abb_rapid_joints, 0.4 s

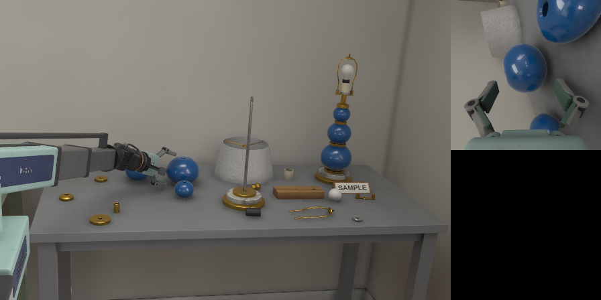R joints 27 76 146 150 -69 -27 -12, 829 -505 789, 54 -76 -37, -21 30 -93, 96. Torso joints 560. Base. Camera -982 -290 1412, 93 -21 -29, -20 -98 7
MoveAbsJ [26.9,76.4,146.3,150.4,-69.4,-27.5,-12.1], vmax, fine, tool0;
g_MoveTo 96.0;
Set_torso [560.2];
Set_base [0.0,0.0,0.0];

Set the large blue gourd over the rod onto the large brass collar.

MoveAbsJ [28.1,76.0,164.5,168.5,-69.4,-26.3,-12.3], vmax, fine, tool0;
